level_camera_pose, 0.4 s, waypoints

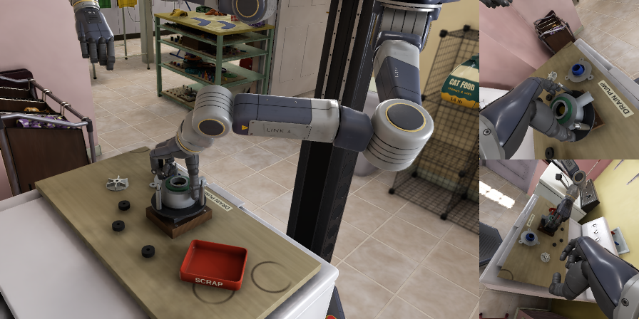R -312 294 927, 0 100 0, 53 0 -85, 16, tips 17 25 107, 17 68 108, 6 43 74, -10 40 66, -22 39 60. L -98 453 679, 0 100 0, 72 0 -70, 90, tips 15 6 124, 24 -99 126, 6 -99 125, -10 -40 66, -22 -39 60. Base. Camera 567, 4 49 87, 100 -7 0
R422573482500600500553500415016t500500500i500500500m500500500r500500500l500500500 L476613420500600500572500430090t500500500i500500500m500500500r500500500l500500500 B500500500

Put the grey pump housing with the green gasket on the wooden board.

Rt500499500i500499500 L475615420500600500572500430088t500498500i500502500m500502500
